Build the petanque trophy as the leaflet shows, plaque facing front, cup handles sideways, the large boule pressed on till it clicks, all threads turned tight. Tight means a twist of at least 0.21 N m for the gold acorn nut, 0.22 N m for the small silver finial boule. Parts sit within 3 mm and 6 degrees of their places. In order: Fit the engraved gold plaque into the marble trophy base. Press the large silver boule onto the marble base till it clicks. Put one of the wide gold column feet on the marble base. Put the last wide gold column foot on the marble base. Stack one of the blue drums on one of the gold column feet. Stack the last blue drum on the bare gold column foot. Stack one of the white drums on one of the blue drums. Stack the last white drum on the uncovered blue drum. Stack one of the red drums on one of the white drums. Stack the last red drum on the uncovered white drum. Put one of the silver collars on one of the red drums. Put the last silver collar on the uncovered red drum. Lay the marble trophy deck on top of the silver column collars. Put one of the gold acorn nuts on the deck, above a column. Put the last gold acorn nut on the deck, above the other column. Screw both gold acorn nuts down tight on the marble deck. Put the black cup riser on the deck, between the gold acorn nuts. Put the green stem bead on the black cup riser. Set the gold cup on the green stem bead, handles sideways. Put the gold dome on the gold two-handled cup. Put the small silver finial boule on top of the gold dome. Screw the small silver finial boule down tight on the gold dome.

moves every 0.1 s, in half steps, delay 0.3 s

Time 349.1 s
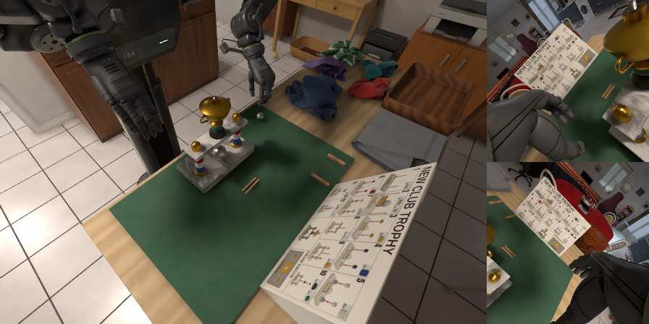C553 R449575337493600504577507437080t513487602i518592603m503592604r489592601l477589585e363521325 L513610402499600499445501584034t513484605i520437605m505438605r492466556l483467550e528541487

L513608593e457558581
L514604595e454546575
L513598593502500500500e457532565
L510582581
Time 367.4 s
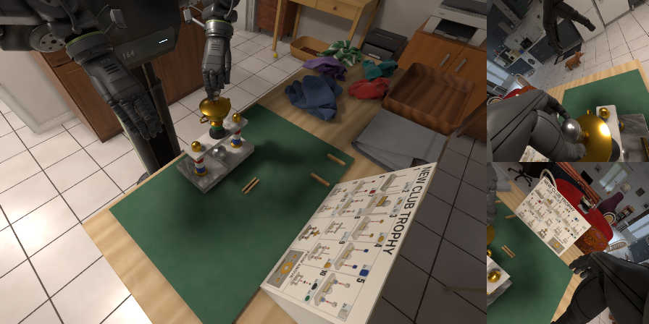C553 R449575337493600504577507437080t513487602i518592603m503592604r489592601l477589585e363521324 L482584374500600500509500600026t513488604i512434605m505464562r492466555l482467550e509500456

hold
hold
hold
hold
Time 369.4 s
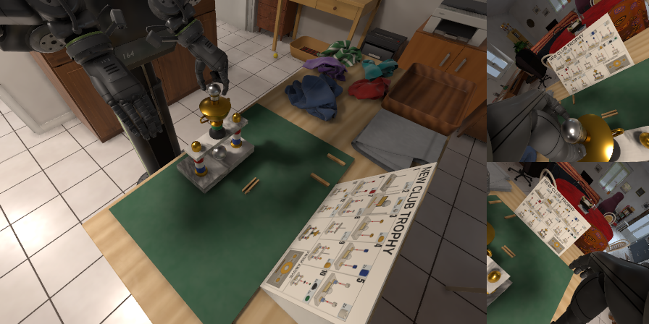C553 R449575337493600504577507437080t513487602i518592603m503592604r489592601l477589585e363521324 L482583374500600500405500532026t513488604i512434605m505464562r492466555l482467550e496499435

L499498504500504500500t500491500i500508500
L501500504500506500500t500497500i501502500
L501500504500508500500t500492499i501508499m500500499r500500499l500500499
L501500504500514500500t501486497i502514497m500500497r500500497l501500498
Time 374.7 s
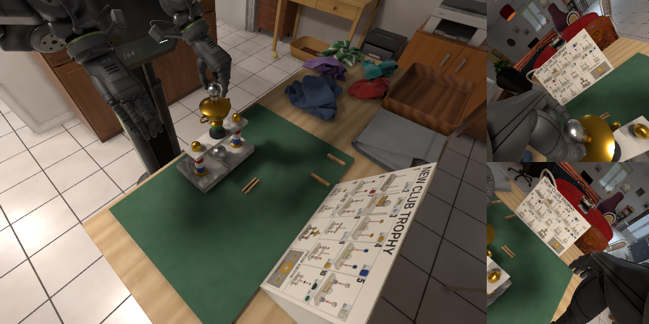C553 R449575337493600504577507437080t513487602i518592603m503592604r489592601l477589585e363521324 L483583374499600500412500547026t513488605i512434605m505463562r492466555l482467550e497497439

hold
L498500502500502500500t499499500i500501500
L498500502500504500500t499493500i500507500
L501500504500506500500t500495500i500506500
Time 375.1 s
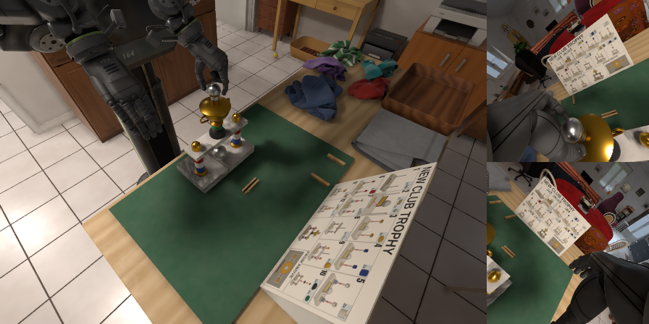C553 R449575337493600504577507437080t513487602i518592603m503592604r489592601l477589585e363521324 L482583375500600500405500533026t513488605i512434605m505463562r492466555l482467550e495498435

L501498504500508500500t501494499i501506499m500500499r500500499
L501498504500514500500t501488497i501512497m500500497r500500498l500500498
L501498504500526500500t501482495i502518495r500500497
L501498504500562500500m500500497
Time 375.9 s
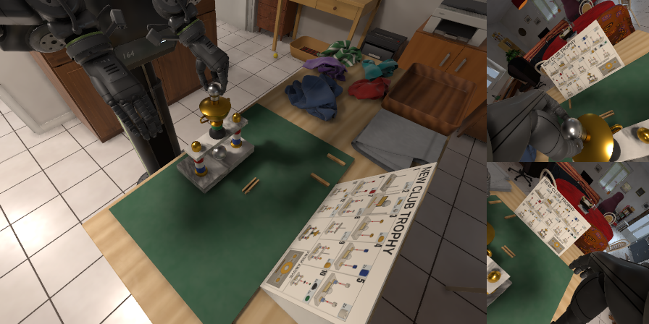C553 R449575337493600504577507437080t513487602i518592603m503592604r489592601l477589585e363521324 L482584374500600500411500546016t513480604i512441605m505463559r492466553l482467548e498498438

L499498504498644500500
L498498502496640501500m500500498r500500498l500500498e575580562
L498496502496634501500e589624542
L500498502496634503500
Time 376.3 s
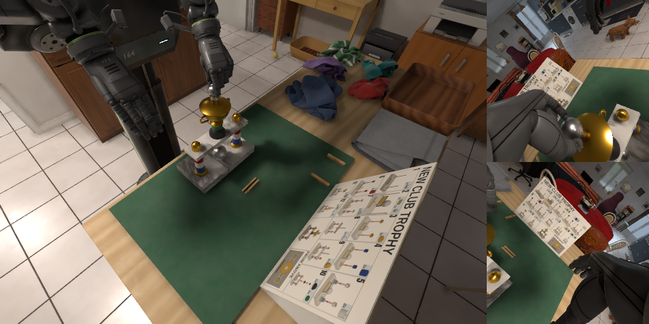C553 R450575337493600504577507437080t513487602i518592603m503592604r489592601l477589585e363521324 L482584375500600501463499593015t513480604i513441605m505463556r492467551l483467546e510503452

L500498502496640503500t502483496m500499499r500499499l500499499
L500498502499648504500
L498498502499652504500e522612430
L498498502499652504500e499576409
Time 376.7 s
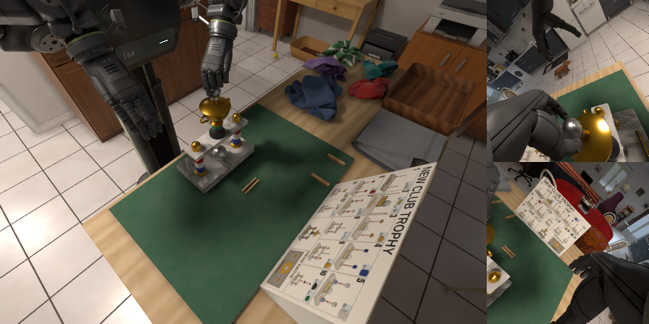C553 R449575337493600504577507437080t513487602i518592603m503592604r489592601l477589585e363521324 L482584375501600502534498594015t512480604i513440605m505463554r492467549l482467544e522519460

L499498504499646504500t500483495r500499499l500499500e482540400
L497498505499622504500e473510411
L497498505499580504500
L497498505500542502500
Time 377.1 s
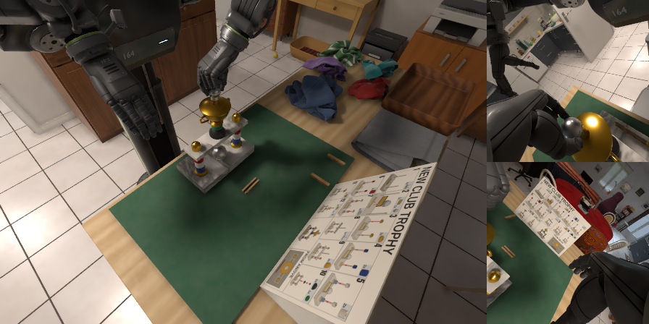C553 R449575337493600504577507437080t513487602i518592603m503592604r489592601l477589585e363521324 L483584374502600501590498543016t514479604i513440605m505462553r492466548l482466543e528537452

Lr499499499
L499498504
hold
hold
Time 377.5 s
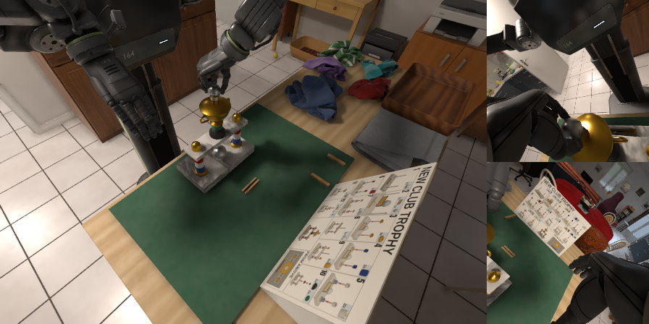C553 R449575337493600504577507437080t513487602i518592603m503592604r489592601l477589585e363521324 L482584374499600500600501492016t513480604i513441605m505462553r492465547l482465543e525538441

L499498504500494500500t500490498i501510498
L499498504500482500500t500499500i500501500
L498498502500444500500t500501500i500499500e512484543
L500498502500404498500t500501500i500498500
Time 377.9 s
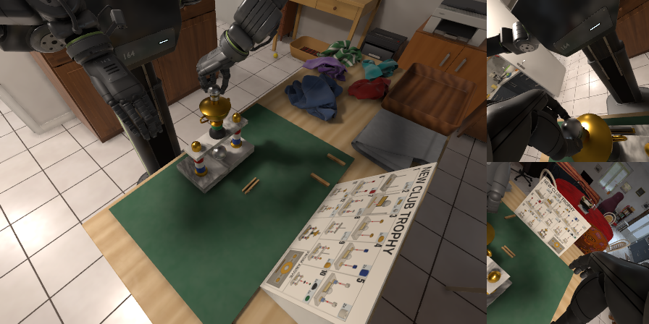C553 R449575337493600504577507437080t513487602i518592603m503592604r489592601l477589585e363521324 L482584375500600500599500489016t513480604i513441605m505462553r491464547l482465543e525538440

L501498504500372500500t501501500i500498500e513448593
L501498504498356500500t501502500i500498500
L499496504496350503500t501506500i500495500m500501503r500500501l500501502e477392582
L496496503494350503500t500505500m500501506r500502505l500501503
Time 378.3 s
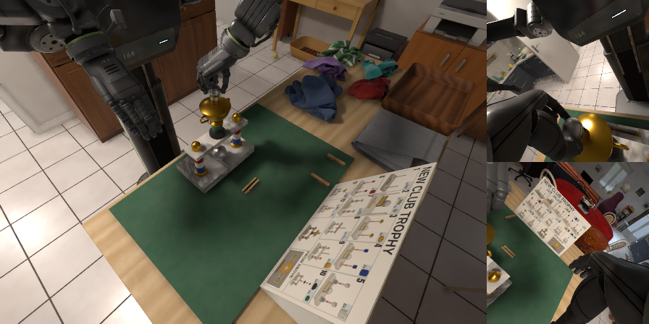C553 R449575337493600504577507437080t513487602i518592603m503592604r489592601l477589585e363521324 L482584374501600501598499520020t512483604i513439605m505462553r491464547l482465543e526536445

L494494503494366503500m500501506r500501504l501502503
L494494503494382503500m500500505r500501506l501501504e365318491
L497494507496394503500m500500504e361346473
L499498508498390502500r500500504l500500502e405408471
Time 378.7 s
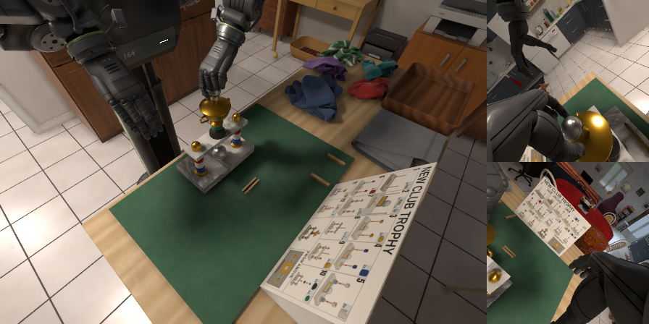C553 R450575338493600504577507437080t513487602i518592603m503592604r489592601l477589585e363521324 L483584374502600502554498584026t513487604i513434605m505463557r491466550l481466545e524522458

L501498506498378502500l500500502e450464463
L502498502498364500500
L506496499495352497500e454490422
L502494498495348497500e460506405
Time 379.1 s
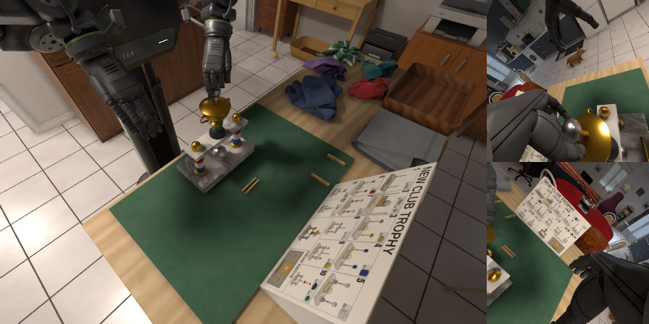C553 R449575337493600504577507437080t513487602i518592603m503592604r489592601l477589585e363521324 L482584375500600502497498600027t512488604i513433605m505463562r491466555l482467549e506498456

L498496500497348494500
L496496503499380496500e445502415
L497498505499424496500
hold
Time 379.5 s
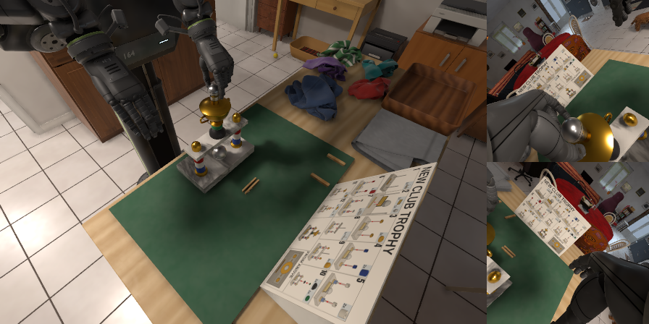C553 R449575337493600504577507437080t513487602i518592603m503592604r489592601l477589585e363521324 L483584374498600500428498569027t512488604i513433605m505463562r491466556l482467550e500496446

hold
hold
hold
L498500502500502500500t500499500i500501500
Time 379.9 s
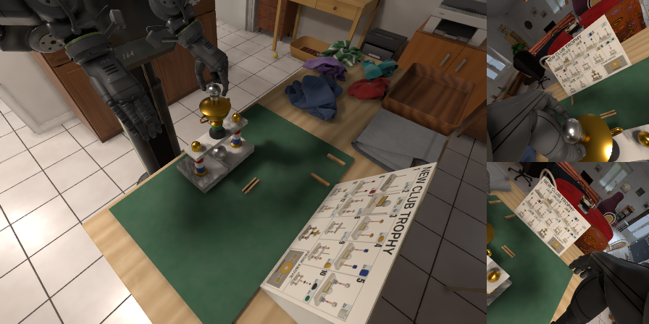C553 R449575337493600504577507437080t513487602i518592603m503592604r489592601l477589585e363521324 L482584374500600500406500534027t512488604i513433605m505463562r491466556l482467550e493496436

L498500502500504500500t500493500i500506500
L499498504500506500500t500492500i500509500
L501498504500508500500t500494499i500505499r500500499
L501498504500514500500t501489498i501511498m500500497r500500498l501500498
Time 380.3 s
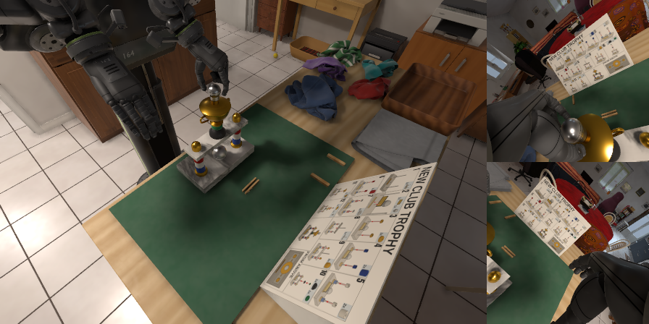C553 R449575337493600504577507437080t513487602i518592603m503592604r489592601l477589585e363521324 L482584374500600500406500533026t512487604i513434605m505463562r491466556l482467550e493496435

L501498504500526500500t501483495i502517495
L501498504500562500500t501482495i502517495r500500498e560524540
L499498504500600500500t501481495i502518495m500500497r500500498l501500498
L501498504500630500500t501485496i502515496r500500498
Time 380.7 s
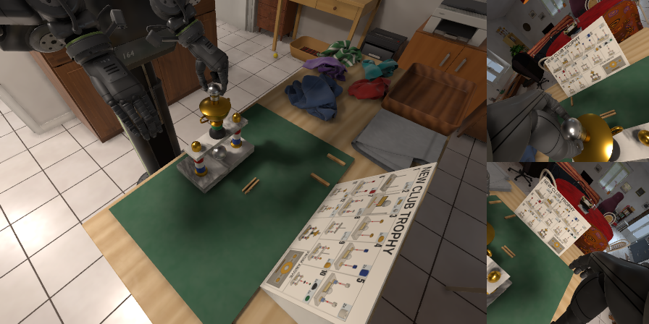C553 R449575337493600504577507437080t513487602i518592603m503592604r489592601l477589585e363521324 L482584374500600500408500538017t513481604i513440605m505463561r491466554l482467549e493496436

L501498504498644500500t501487497i502513497m500500497r500500498l500500498
L501498504498646500500t500485496i502515496m500500497r500500498l500500498e587558597
L499498504498644500500t500482495i503518495r500500498
L498498502496640501500m500500498r500500498l500499498e568574563
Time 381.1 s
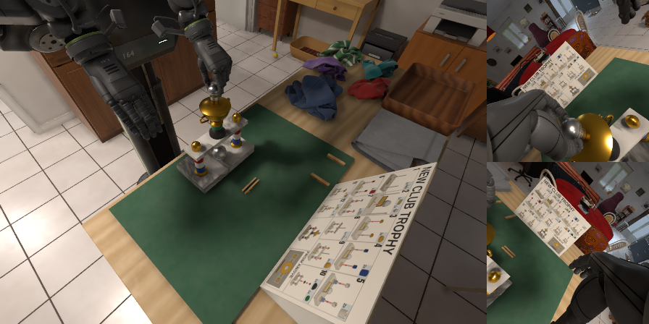C553 R449575337493600504577507437080t513487602i518592603m503592604r489592601l477589585e363521324 L482584374500600501438499578016t513480604i513441605m505463557r491466552l483467547e504500444

L500498502494634501500m500499498r500499498
L500498502494634503500r500499498
L500498502496638503500
L500498502498646502500
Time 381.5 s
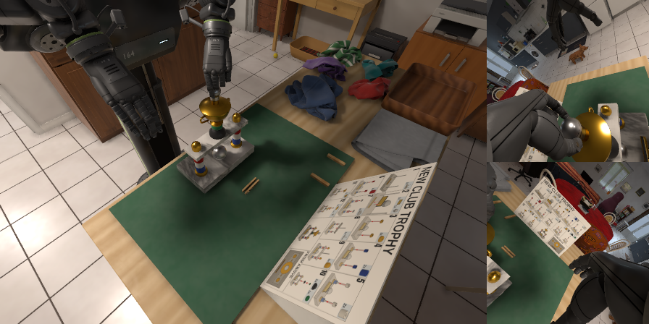C553 R449575337493600504577507437080t513487602i518592603m503592604r489592601l477589585e363521324 L482584375501600502510497599015t512480604i513440605m505463554r492466550l482467544e516509457

L498498502499652504500r500499499l500499499e524612430
L498498502499652504500
L498498502499646506500e486554401
L496498503499622504500e475518409
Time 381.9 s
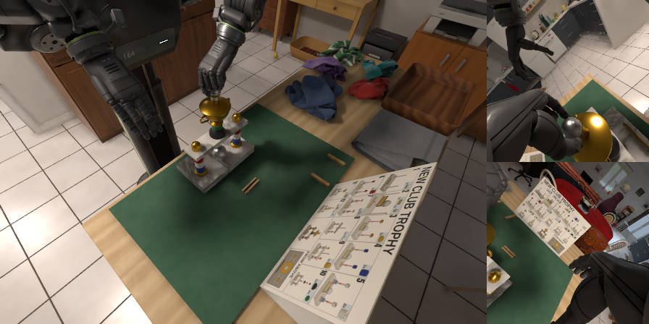C553 R449575337493600504577507437080t513487602i518592603m503592604r489592601l477589585e363521324 L483584375502600501573497568016t513480604i514440605m505462553r492465548l482466544e526528458

L496498503501582504500
hold
hold
hold
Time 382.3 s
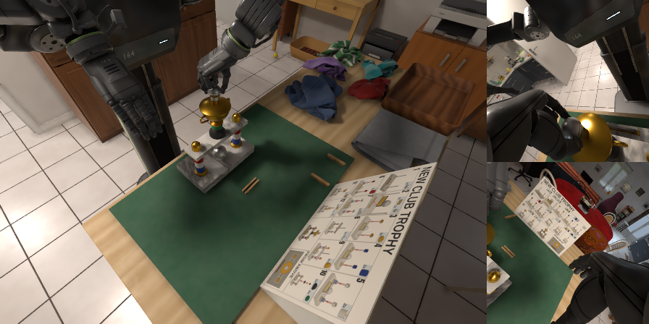C553 R449575337493600504577507437080t513487602i518592603m503592604r489592601l477589585e363521324 L483584374500600499600500501016t513480604i514440605m505462553r492464548l482465543e526539445

Lt500485496i501515496r500499499
Lt500483495i501517495
L499498504500498498500t500490498i501510498
L499498504500492498500t500499500i501501500r500501501
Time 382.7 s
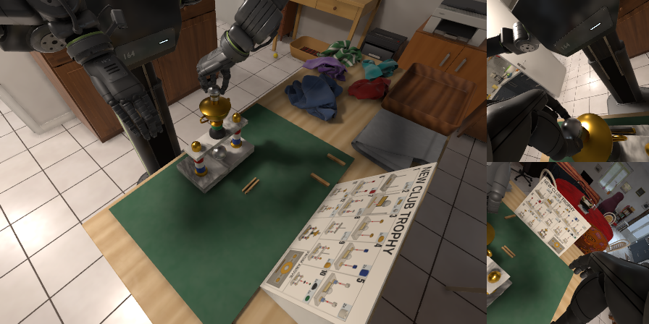C553 R449575337493600504577507437080t513487602i518592603m503592604r489592601l477589585e363521324 L482584374499600500599501489016t513480604i514441605m505462553r492464548l482465543e525538440

L498498502500468498500t500501500i501499500
L498498502500428500500t500501500i500498500e516484554
L501498504500390500500t500501500i500498500e518464582
L501498504498364500500t501501500i500497500
L501498504498352502500t501503500e493412592
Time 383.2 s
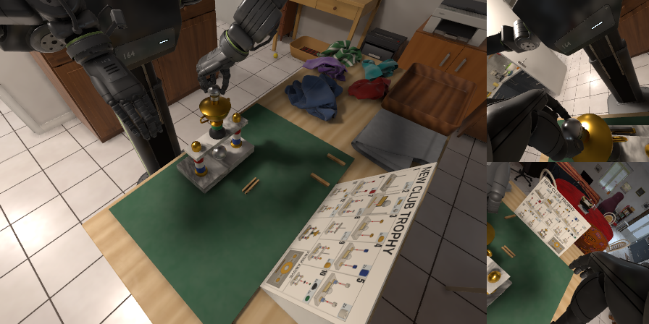C553 R449575337493600504577507437080t513487602i518592603m503592604r489592601l477589585e363521324 L482584374500600500600500494019t513482604i514440605m505462553r492464548l482465543e525538441

L499496504496348503500t500504500i500497500m500501504r500501502l500502502
L496494503494356503500m500501506r500502503l500502504
L494494503494372503500i499498500m500501506r500501505l501501504e386320508
L495494505494388503500m500500505e356322480
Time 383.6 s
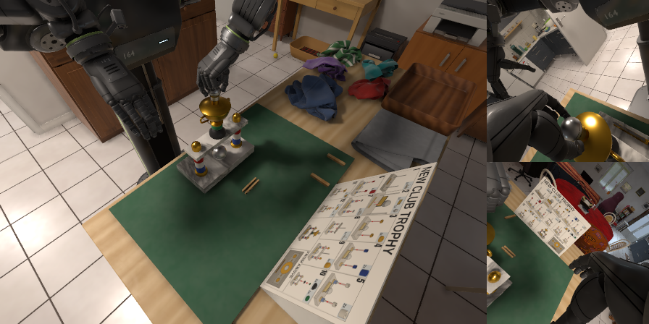C553 R449575337493600504577507437080t513487602i518592603m503592604r489592601l477589585e363521324 L483584374502600501584498554022t513484604i514436605m505462553r492465548l482465543e526530454

L497496508498394502500r500501502e377370471
L499498508500382502500m500500502r500500502l500500501e431438467
L503498504498366500500l500500501e457476454
L504496499496354499500m500500501l500500501
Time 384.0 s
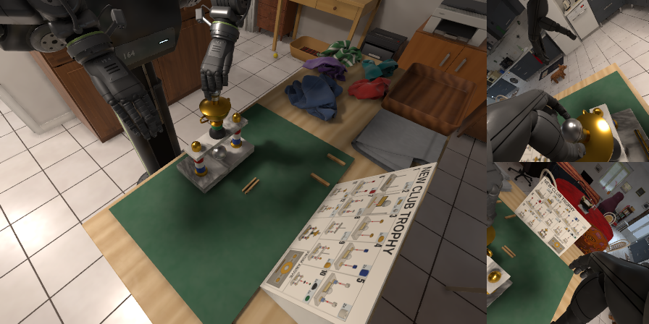C553 R449575337493600504577508437080t513487602i518592603m503592604r489592601l477589585e363521324 L482584374501600501527499596026t513487604i513434605m505463560r492466553l482467547e513505457

L504494497493348497500r500500501l500500501e459500411
L502494498495346495500l500500502e459510399
L498496500497360496500e446506403
L497498505499402496500
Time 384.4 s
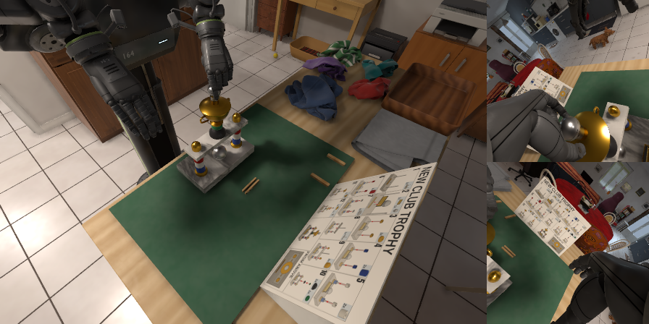C553 R449575337493600504577508437080t513487602i518592603m503592604r489592601l477589585e363521324 L482584375499600502462497592026t513487604i513434605m505463562r492466554l482467548e503497451

hold
hold
hold
L501500504500496500500
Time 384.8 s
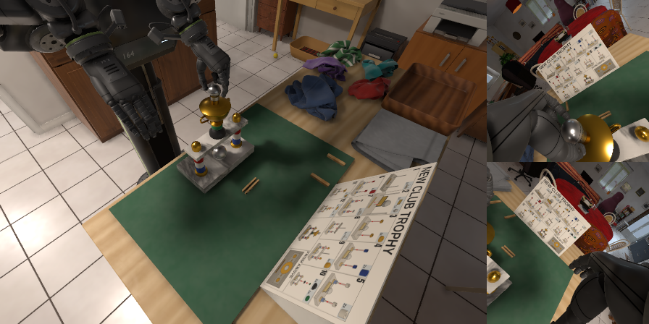C553 R449575337493600504577507437080t513487602i518592603m503592604r489592601l477589585e363521324 L482584374499600499409499542026t513487604i513434605m505463562r492466555l482467550e495497437

hold
hold
hold
L501498504500502500500t500496500i500504500
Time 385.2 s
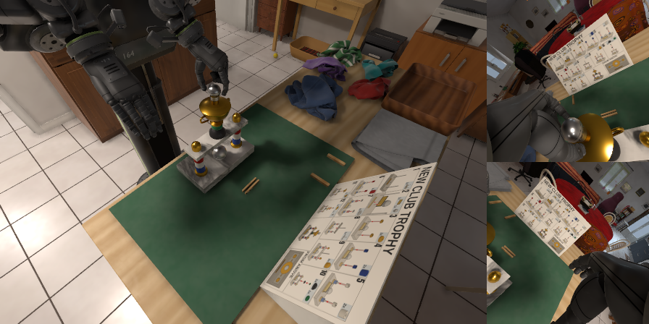C553 R449575337493600504577507437080t513487602i518592603m503592604r489592601l477589585e363521324 L482584375500600500406500533026t513487604i513434605m505463562r492466555l482467550e493497435

L501498504500504500500t500490500i500509500
L501498504500506500500t500497500i500503500
L500498502500508500500t500491499i501508499m500500498r500500499l500500499
L498500502500514500500t501485496i502515496m500500497r500500497l500500498
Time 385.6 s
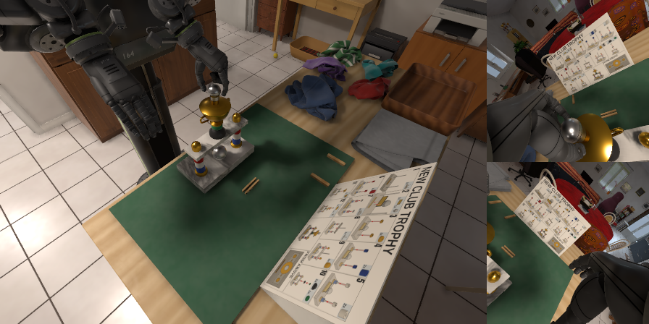C553 R449575337493600504577507437080t513487602i518592603m503592604r489592601l477589585e363521324 L482584374500600500405500533025t513487604i513435605m505463562r492466555l482467550e493497435

L498500502500526500500t501481495i502518495l501500498
L498498502500562500500m500500497l501500498e558522540
L501498504500600500500t501482495i503519495r500500498l501500498
L501498504498630500500m500500497r500500498l500500498
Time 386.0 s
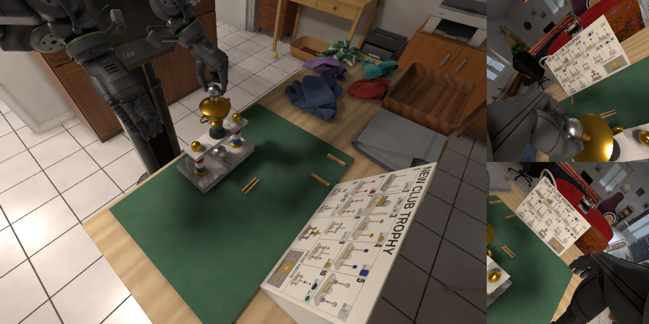C553 R449575337493600504577507437080t513487602i518592603m503592604r489592601l477589585e363521324 L482584375500600500407500536016t513481604i513440605m505463561r492466554l482467549e494497436

L501498504498644500500r500500498l500500498
L499498504498646500500e584554595
L499500504498644500500m500500498r500500498l500500498
L498498502496640501500e565570561
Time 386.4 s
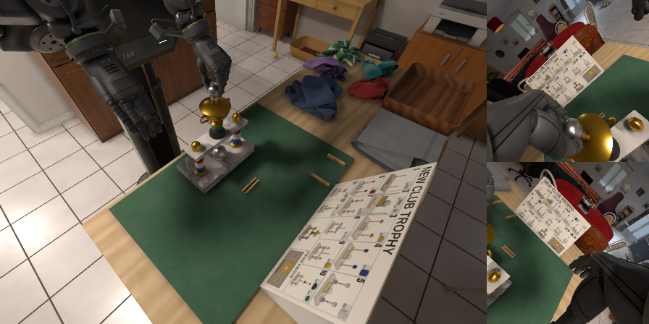C553 R449575337493600504577507437080t513487602i518592603m503592604r489592601l477589585e363521324 L482584374499600501430499572015t513480604i513441605m505463557r492466551l483467547e504501444

L500498502494634501500
L500498502494634503500m500499498r499499499l500499499
L500498502496638503500
L500498502498646502500
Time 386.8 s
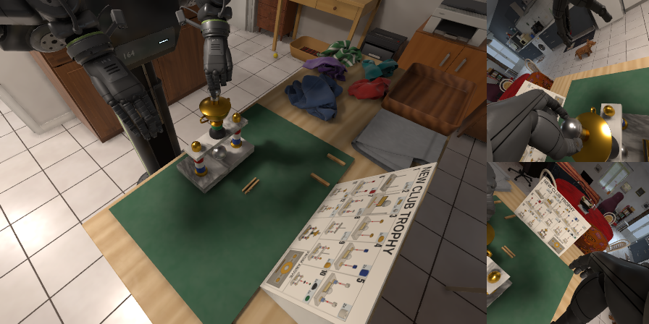C553 R449575337493600504577507437080t513487602i518592603m503592604r489592601l477589585e363521324 L482584375500600502500498600015t512479604i513440605m506463555r492467549l482467545e516509457

L498498502499652504500e524614430
L498498502501652506500r500499499l500499499
L498498502501646506500e483552395
L496498503501622506500e475520409
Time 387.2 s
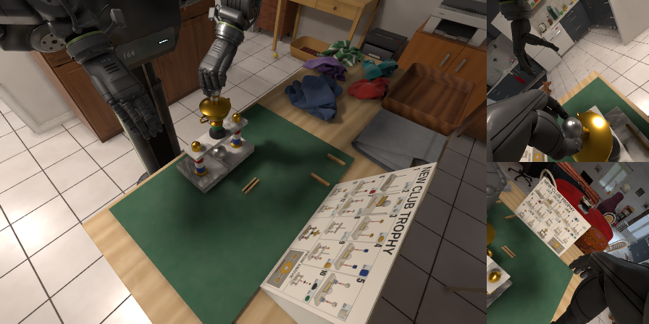C553 R449575337493600504577507437080t513487602i518592603m503592604r489592601l477589585e363521324 L483584375502600501566498575016t514480604i513440605m506462553r491466548l482466544e526528458

L497498505501582504500
hold
hold
hold
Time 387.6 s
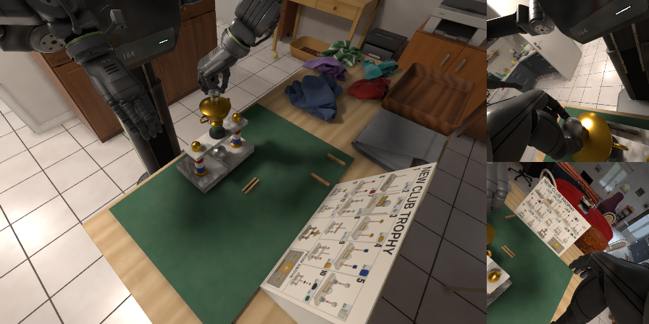C553 R449575337493600504577507437080t513487602i518592603m503592604r489592601l477589585e363521324 L483584374501600500600499508015t514479604i513440605m506462553r491465547l482465543e526539444

hold
hold
L498498502500494500500t501490498i501510498r500499500
L498498502500482500500t500499500i500501500r500499500
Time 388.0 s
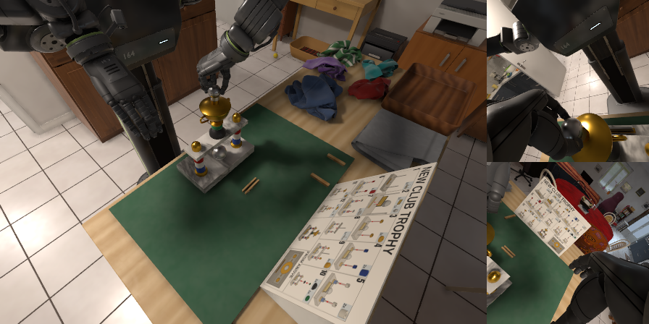C553 R449575337493600504577507437080t513487602i518592603m503592604r489592601l477589585e363521324 L482584374499600500599501489016t513480604i513441605m506462553r491465547l482465543e525538440

L499498504500444498500t500501500i500499500r500501500e512484543
L501500504500404498500t500501500i500498500r500501500
L501500504500372500500t501501500i500498500e513448593
L501498504498356502500t501502500i500497500
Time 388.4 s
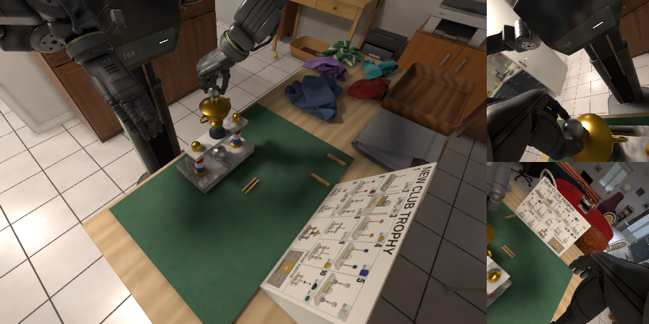C553 R449575337493600504577507437080t513487602i518592603m503592604r489592601l477589585e363521324 L482584374500600500600500494018t513482605i513440605m506462553r492464547l482465543e525538441

L499496504496350503500t500505500i500495500m500501503r500500502l500500501e477390582
L496494503496350503500i500496500m500500505r500501503l500502505
L494494503494366503500m500500505r500501506l500501503
L494494503494384503500m500500505l501502503e367318489
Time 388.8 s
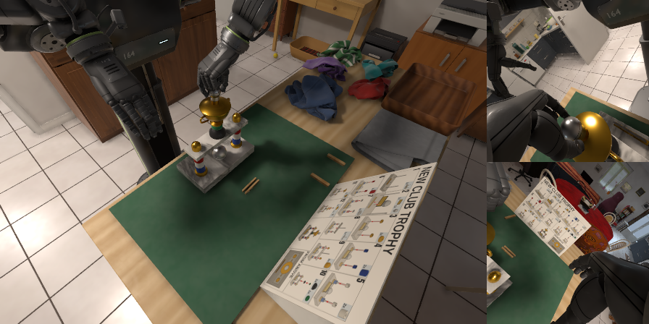C553 R449575337493600504577507437080t513487602i518592603m503592604r489592601l477589585e363521324 L483585374502600502583498556021t514484605i513437605m506462553r492465547l482465543e527532452

L497494507496398503500m500501504l501501503e361346473
L499498508498394502500m500501503r500500502e405408471
L501498506500380500500r500500502e452466464
L502496502498364498500m500500501l500500501
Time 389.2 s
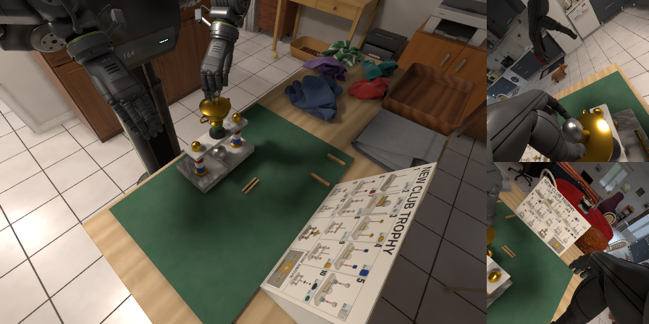C553 R449575337493600504577508437080t513487602i518592603m503592604r489592601l477589585e363521324 L482584374501600501526499597026t513487605i513434605m506463560r492466553l482467547e516508458

L504494497495354497500l500500501e457490423
L504494497495348497500e462506406
L498496500495348497500
L496498503497374496500e447504413
